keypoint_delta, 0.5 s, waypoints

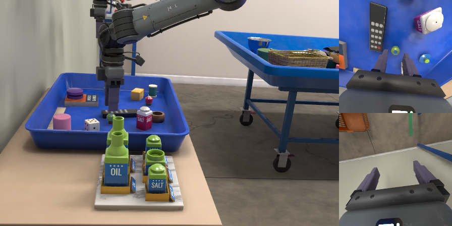R -307 274 1823, 0 100 0, 10 0 -100, 94. L -148 374 1103, 0 100 -1, 35 -1 -94, 42. Base. Camera 441, 3 33 94, 100 -8 0

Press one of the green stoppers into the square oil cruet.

R500500500 L499525499488501540516500465 B500500500
